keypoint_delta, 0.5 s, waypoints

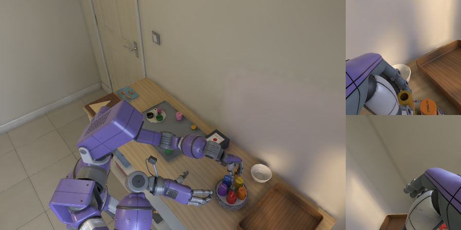R 71 808 487, 66 49 57, 67 -4 -74, 96, tips 15 -12 123, 21 106 124, 4 106 125, -13 107 122. L 295 1124 728, 19 94 -30, -87 1 -50, 16, tips 14 -30 125, 24 -61 126, 6 -61 125, -10 -43 56. Base. Camera 1324, -1 69 72, 100 2 0

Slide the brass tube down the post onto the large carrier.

R500499500499501501499502501 L499582501515499506490499491t503485496i499508497m499506498r500501501 B500500500
